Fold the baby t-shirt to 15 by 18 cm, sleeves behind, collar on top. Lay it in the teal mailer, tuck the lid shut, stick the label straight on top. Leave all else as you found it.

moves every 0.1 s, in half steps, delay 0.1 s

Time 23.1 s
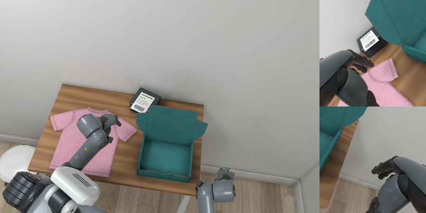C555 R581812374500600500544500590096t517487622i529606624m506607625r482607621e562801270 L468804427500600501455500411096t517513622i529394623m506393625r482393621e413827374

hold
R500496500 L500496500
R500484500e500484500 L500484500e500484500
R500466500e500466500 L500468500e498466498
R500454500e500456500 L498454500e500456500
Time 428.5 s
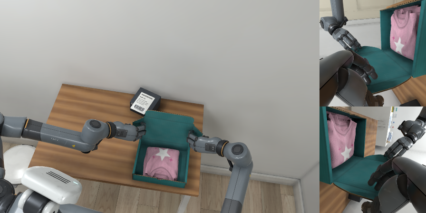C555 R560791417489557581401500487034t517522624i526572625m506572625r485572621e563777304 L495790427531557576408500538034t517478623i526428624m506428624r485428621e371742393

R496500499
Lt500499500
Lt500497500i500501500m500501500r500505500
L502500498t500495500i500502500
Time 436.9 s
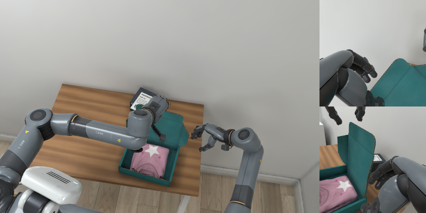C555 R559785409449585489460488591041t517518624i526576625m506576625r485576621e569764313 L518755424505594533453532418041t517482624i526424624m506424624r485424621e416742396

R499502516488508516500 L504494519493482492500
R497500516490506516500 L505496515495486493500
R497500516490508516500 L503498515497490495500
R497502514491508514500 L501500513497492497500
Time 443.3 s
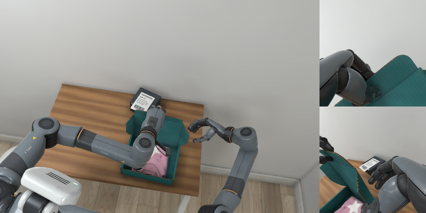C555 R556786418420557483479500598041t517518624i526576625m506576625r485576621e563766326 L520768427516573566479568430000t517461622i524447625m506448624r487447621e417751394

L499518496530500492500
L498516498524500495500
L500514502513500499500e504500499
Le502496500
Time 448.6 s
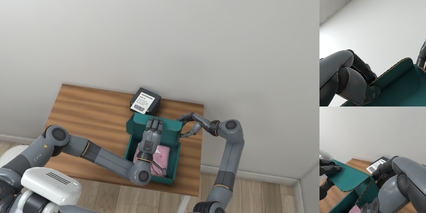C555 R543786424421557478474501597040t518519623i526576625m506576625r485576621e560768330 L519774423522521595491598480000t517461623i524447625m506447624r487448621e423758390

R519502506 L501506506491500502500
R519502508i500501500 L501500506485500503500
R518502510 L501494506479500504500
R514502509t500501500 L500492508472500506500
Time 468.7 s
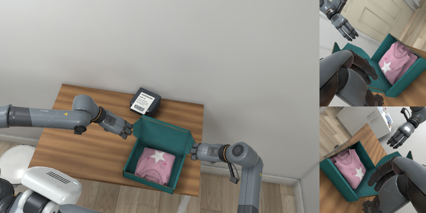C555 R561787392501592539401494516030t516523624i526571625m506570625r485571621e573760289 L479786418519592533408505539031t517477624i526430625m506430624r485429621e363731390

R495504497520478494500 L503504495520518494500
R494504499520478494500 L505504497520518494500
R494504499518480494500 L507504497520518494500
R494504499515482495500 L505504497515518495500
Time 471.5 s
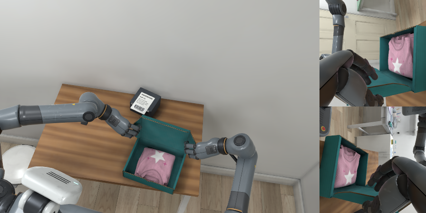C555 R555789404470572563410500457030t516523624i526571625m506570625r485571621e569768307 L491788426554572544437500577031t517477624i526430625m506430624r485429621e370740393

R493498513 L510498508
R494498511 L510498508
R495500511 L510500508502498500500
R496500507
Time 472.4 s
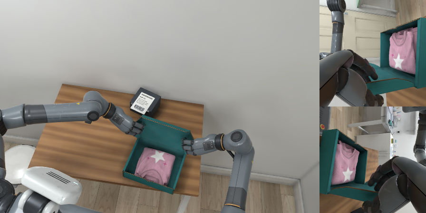C555 R554789408471572563409500458030t516524624i526570625m506570625r485571621e568768310 L494788428553572545435499576031t517477624i526430625m506430624r485429621e373740394

Rt500506500i499494500m500494500r501494500 Li499506500m500505500
Rt500505500i499494500m500494500r501494500 Lt500494500i499506500m500506500r500505500
Rt500505500i499494500m500494500r501494500 Lt500495500i499506500m500506500
Rt500505500i499494500m500494500r501494500 Lt500495500i499506500m500506500r500505500
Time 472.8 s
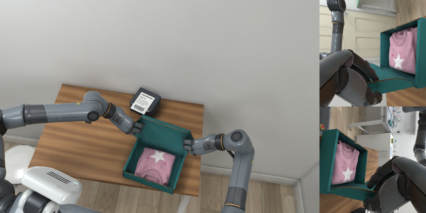C555 R554789408471572563409500458017t516530624i525564625m506564625r486564621e568768310 L494788428553572545435499576018t517470624i525437625m506435625r486434621e373740394

Rt500505500i499494500m500494500r501494500 Lt500495500i499507500m500506500r500505500
Rt500506500i499494500m500494500r501494500 Lt500494500i499507500m500506500r500505500
Rt500506500i499494500m500494500r501494499 Lt500494499i499507499m500506499r500505500
Rt500503499m500497499r500495499 Lt500494499m500506499r500505500
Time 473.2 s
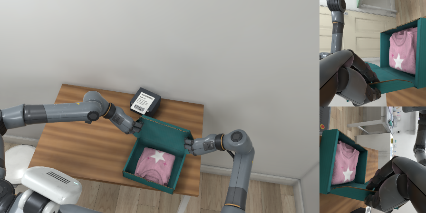C555 R554789408471572563409500458002t516537624i524556625m506555625r487555621e568768310 L494788428553572545435499576002t517463624i524445626m506444625r486441621e373740394

Rt501508497i500495498m500498498r500498499 Lt501494498i500505498m500502499r501508500
Rt503519492i499491495m500496497r500497499 Lt502483494i499511496m500504498r501508500
Rt504528487i499486493m500493496r500496498 Lt504473488i499516493m500506496r500504498
Ri499486493 Lt504471486i499516492m500507496r500506497
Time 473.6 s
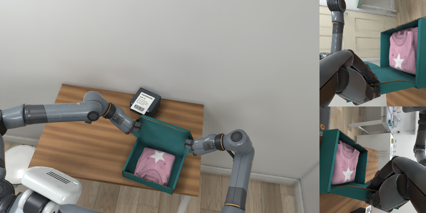C555 R554789408471572563409500458000t516539623i524553625m506554624r487554621e568768310 L494788428553572545435499576000t516462624i524447625m506446625r487446622e373740394

Ri499485493m500492496r500495498 Li499517492m500508496
Lt505472487r500505498
hold
hold
R500498502500506500500 L500500500500492500500
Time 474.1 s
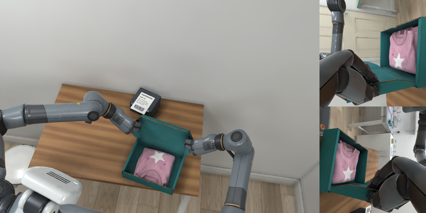C555 R554789408470572563410500457000t516540623i524554624m506554624r487554621e568768310 L494788428553572545436499576000t516460623i524447625m506446624r487446621e373740394

R499498504500512500500 L502500498500486500500
R500498502500514500500 L503500497500484500500
R500500502500516500500 L503500497500482500500
R499500504500516500500 L504500499500482500500e496482499
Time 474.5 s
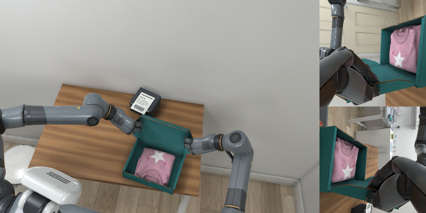C555 R553789409475572565407500464000t516540623i524554624m506554624r487554621e568769309 L495788428549572549430499571000t516460623i524447625m506446624r487446621e373738394

R499500504502516500500 L502500498500482500500
R499500504502516500500 L502500498500484498500e498496500
R499500504500514500500 L502500498500484498500
R499498504500516500500 L502500498500482500500e502512500
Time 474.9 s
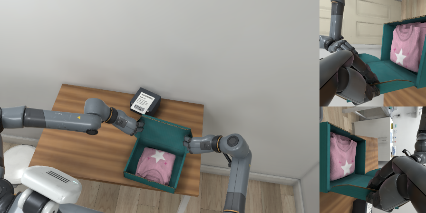C555 R553789410483572568403500476000t516540623i524553624m506554624r487554621e568770304 L496788428542572556420500561000t516460623i524447625m506446624r487445622e373736394

R499498506500516500500 L504500499500482500500
R501498504500516500500 L504500499500482500500
R501498504500516500500 L504500499500482500500
R499500504500516500500 L502502498500482500500m500507497r501507497
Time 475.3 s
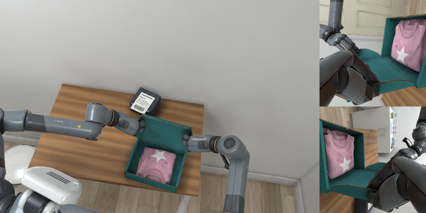C555 R553789411491572569401500487000t516540623i524553624m506554624r487555622e568770302 L497788427534572560413500550000t516461623i524448625m506446624r487445622e374741394

R499500504500516500500r501493497 L502500498500482500500
R499500504500516500500 L504500499500482500500
R499498506500516500500 L504500501500482498500
R501498506502516500500 L504502501500482498500
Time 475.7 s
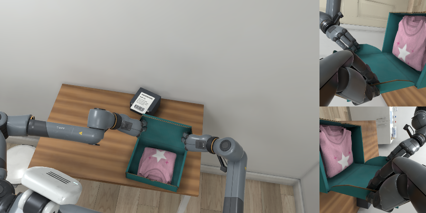C555 R552789412499572569400501498000t516540623i524553624m506554624r487555622e568770300 L498787427527572564408500539000t516461623i524448625m506446625r487445622e375747394

R501500504502516500500 L502500500500482500500
R502500502 L500500502
R502498500500504502500
hold
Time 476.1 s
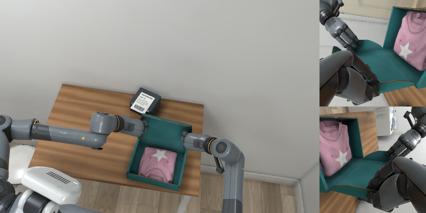C555 R552789413504572570400501506000t516540623i524553624m506555624r487555622e568771298 L498787427521572566405500531000t516461623i524448625m506446625r487444622e377750394

hold
R502500502500508500500 L500502502500490500500t506473487i499516493r501508496
R501500506500514500500 L502502500500484500500
R501500506500516500500 L504500501500484500500
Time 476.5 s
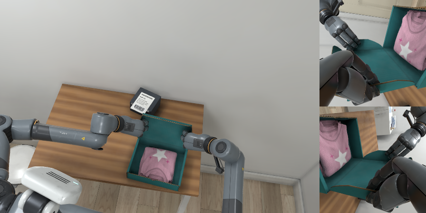C555 R552789414505572569400500508000t516540623i524553624m506555624r487555622e568771298 L498787427520572566404500529000t516461623i524448625m506446625r487444622e378751394

R501500506500514500500t505525489i499487494r501491496 L503500503500484500500
R501500506500514500500 L502500502500484500500
R501498506500514500500 L502500500500484500500
R501498506500512500500 L504500501502484500500
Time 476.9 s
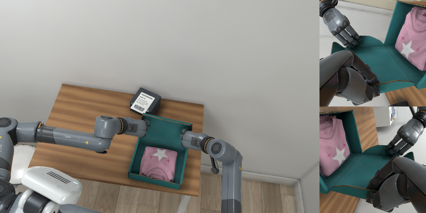C555 R552789415513572568402501518000t516539623i524553624m506555624r487556622e569770297 L500787427512572568401500517000t516461623i524448625m506446625r487444622e382755394

R501498506502512502500e497506497 L503500503502486500500
R501500506502514502500 L502502502500486500500
R499500506500514500500 L502502502500484500500
R501498506500514500500 L503500503500484500500
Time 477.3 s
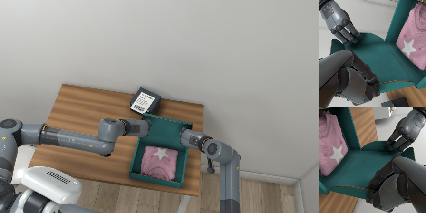C555 R551789417519572567404500527000t516539623i524552624m506555624r487556622e569770297 L501787427505572569400500507000t516461623i524448625m506446625r487444622e386757394

R501498506500512500500 L504500501500486500500t507472487
R501498504
hold
R502500500
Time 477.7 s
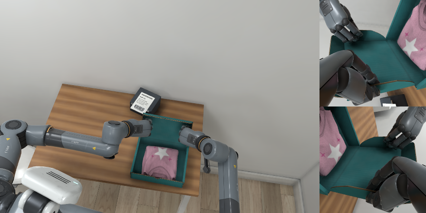C555 R551789418523572566405501532000t516539623i524552624m506555624r487556622e569769297 L502787427500572570400500501000t516461623i524448625m506446625r487444621e388758394

hold
R502500498502502502500
R501502494506504501500 L497502497504498499500
R501504488508504500500t506525488i499488495r501490495 L494504490511498498500
R499504484513502499500 L493506486513498497500
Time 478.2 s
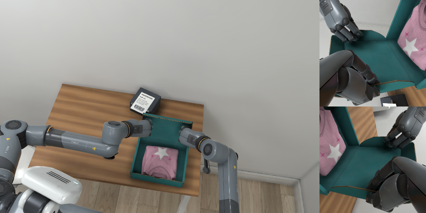C555 R551789417523571567405500532000t516539623i524552624m506555624r487556622e569770296 L502788426500571570400500501000t516461623i524448625m506446625r487444621e388758394

R499504484515500497500 L493508484515496497500
R500508482515502497500 L494508482515496497500
R500508480516502499500 L494510482517498498500
R500508480519502498500 L494510482517498498500
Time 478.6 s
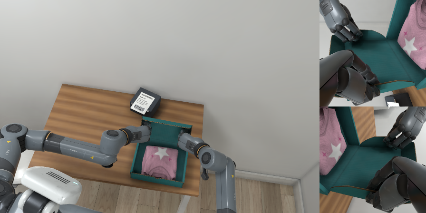C555 R550790414524562574405499532000t516539623i524552624m506554624r487555621e565775286 L501789422501562578400502500000t516461623i524448625m506446625r487444621e387763391

R500510480519502498500 L494512480517498496500
R500512480519502498500 L494514480519498496500
R500514480521502498500 L494514480521498496500t507473488i499515494r501509495
R501514478521502498500 L494516480519498496500e496518489
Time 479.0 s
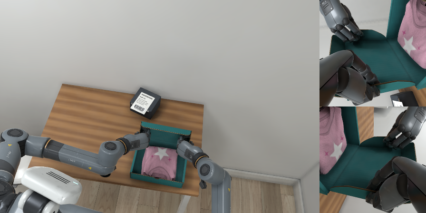C555 R550792410525552581405496532000t516539623i524552624m506554624r487556621e561779280 L500790419503552585400504501000t516461623i524448625m506446625r487444621e386767390

R501516478519502498500 L494516480519498496500
R500516480519502496500 L494516482521498496500
R502518482521502496500 L493518484521498496500
R502518482521502498500 L493518484519498496500
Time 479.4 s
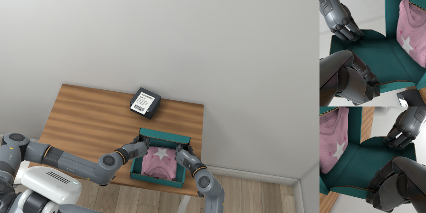C555 R549794406526539588405494531000t516539623i524552624m506554624r487556621e551787273 L499793414504539592400507501000t516461623i524449625m506446625r487444621e386771387

R502518482519502498500 L495518487519498498500
R501520486517502498500 L494518489517498498500
R501520486516502499500 L494518489517498496500
R501518488516502499500 L496516491517498496500
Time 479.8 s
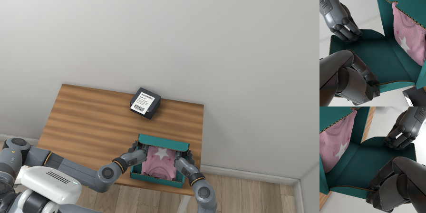C555 R548797402527525593405493530000t516539623i524552624m506554624r487556621e539795268 L499796411505526596400508503000t516461624i524449625m506446625r487444621e386775385

R503518488515502499500 L495516493515498497500
R502516490513502499500 L495514493515498497500
R502514490512502501500 L495512493513498497500
R503510495508502502500
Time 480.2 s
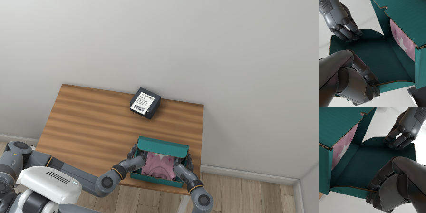C555 R548800400528514595405491529000t516539623i524552624m506554624r487556621e528800267 L498799408505514599401510504000t516461624i524449625m506446625r487444621e387778383

L498502502
Rt507525489i499489495r501490495
hold
R504504499 L497502503502498498500
R503510497506502501500 L496508499507498497500
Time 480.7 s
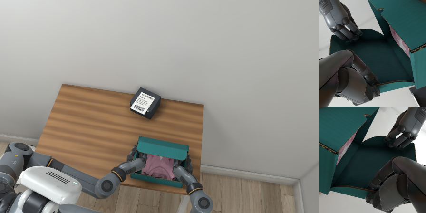C555 R548801399528511595405490529000t516539623i524552624m506554624r487556621e525801267 L498800408505511599401511504000t516461624i524449625m506446625r487444621e388778382

R502516492512502501500 L495514495513498497500
R502520490515500499500 L495516493515498497500
R502520490515500499500 L495516495515498497500
R502520490516502499500 L495518495515498495500
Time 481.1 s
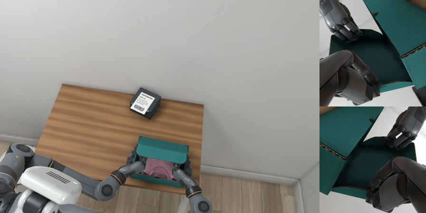C555 R548803397528503596405490528000t516539623i524552624m506554624r487556621e519803268 L498802406505504600401511505000t516461624i524449625m506446625r487444621e389780381

R502522490516502499500e470510508 L495518495517500496500e513506499
R502520492515502499500e483506504 L495516495515500495500
R501518494514502501500e487504503 L497514497513498497500
R503516495512500501500e491502504 L497514497511498496500
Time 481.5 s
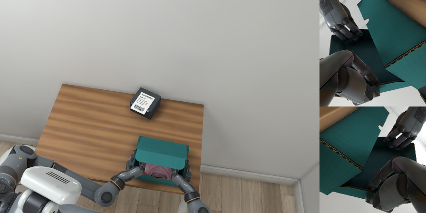C555 R547806396528491596404488527000t516539623i524552624m506554624r487556621e513805269 L498806404506492600401513507000t516461624i524449625m506446625r487444621e391781381

R503514495508500500500e497500503 L497510497511498496500
R503510497506502501500e502500500 L496508499
R502508498505500503500e504500499 L498506502504498499500
hold
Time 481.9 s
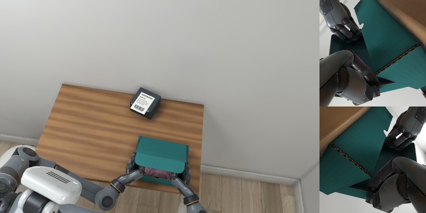C555 R547808395528484595404488526000t516539623i524552624m506554624r487556621e512805270 L497808403505485599401514507000t516461624i524449625m506446625r487444621e393783380

Ri499490496 L497500503
R504502499500502502500
hold
Rt505519493i499492497m500494497r500493497
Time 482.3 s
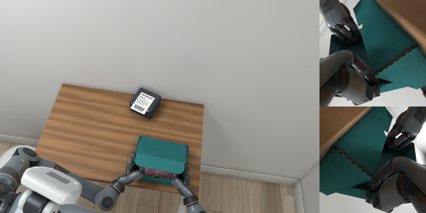C555 R547809394528483595404487526000t517539623i524552624m506554624r487556621e513805270 L497808403505484599401514507000t517461624i524449625m506446625r487444621e393783380

Rt502507498i500497499m500498499r500498499
Rt500499500i500501500m500501500r500501500
Ri500502500m500501500r500501500
Rt500499500i500502500m500501500r500501500
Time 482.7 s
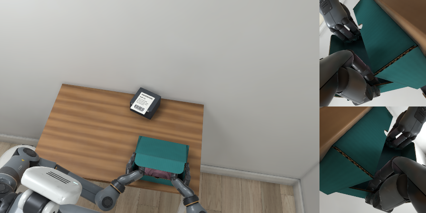C555 R547809394528483595404487526000t516538623i524553624m506556625r486558621e513805270 L497808403505484599401513507000t517461624i524449625m506446625r487444621e393783380

Rt501498500i500502500m500502500r500501499
Rt501494500i501506500m500505500r500504499
Rt501489500i501514500m500509500r499508499
Rt500491500i501512500m500510499r499509499
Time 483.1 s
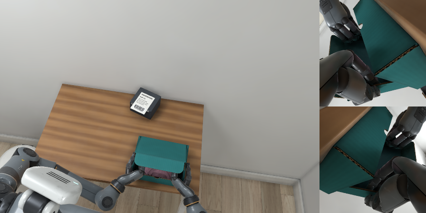C555 R548809394529484594405486526013t517532623i525561624m506562625r486564621e513805270 L497808404505484599401514507000t517461624i524449625m506446625r487445620e393783380

Ri501507500r499507499
Rm500502500r500502500
Rr500499501
hold
hold
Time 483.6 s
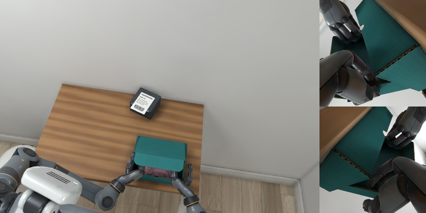C555 R548809394528484594405486526025t517526623i525568624m506568625r486568621e513805270 L497808404504484599401514507000t517461624i524448625m506446624r487446620e393783380

Rr500499500
hold
Lr500506497
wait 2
R498500489
R496502481e505492479
R495502476e508488473
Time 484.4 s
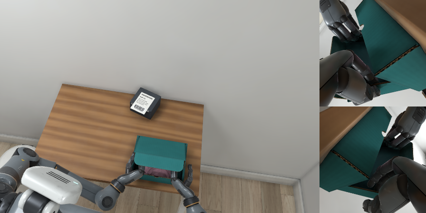C555 R547809393529484594405486526025t517526623i525568624m506568625r486568621e512805269 L497808404504484599401514507000t517461624i524448625m506446624r487446620e393783380

R497500475e504490474
R497500475
R497502477
R497500477
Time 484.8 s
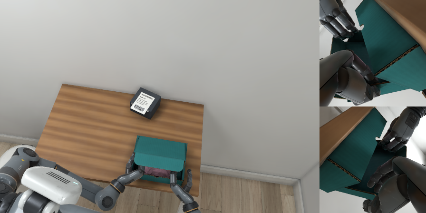C555 R547809387529484594405486526025t517526623i525568624m506568625r486568621e513802263 L497808404504484599401514507000t517461624i524448625m506446624r487446620e393783380

R495500476
R495500476
R497500477
R499500475
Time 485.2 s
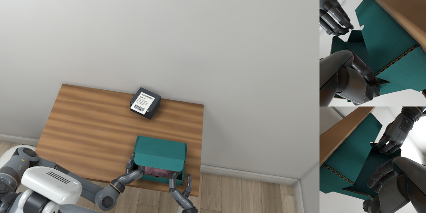C555 R546809382529484594405486526025t517526623i525568624m506568625r486568621e510801259 L497808404504484599401514507000t517461624i524448625m506446624r487446620e393783380

R498500473
R498498471
R500498471
R502498472
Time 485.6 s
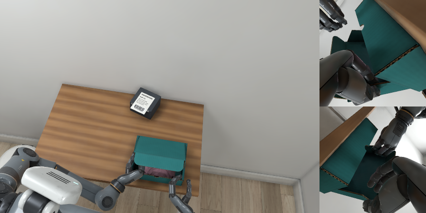C555 R545809376529484594405486526025t517526623i525568624m506568625r486568621e508799255 L497808404504484599401514507000t517461624i524448625m506446624r487446620e393783380

R502498470
R504498472
R503498476
R502496480
